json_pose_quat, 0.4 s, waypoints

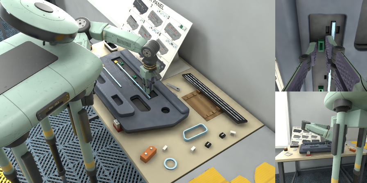R 572 -120 888, 0 0 -100, -95 32 0, 16. Base. Camera -319 -746 1903, 57 45 -69, 62 -79 0
{"arm": {"position": [0.572, -0.120, 0.888], "rotation": [0.000, 0.581, -0.814, 0.000], "gripper": 0.016}, "base": [0.000, 0.000, 0.000]}

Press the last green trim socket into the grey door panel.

{"arm": {"position": [0.572, -0.120, 0.891], "gripper": 0.000}}
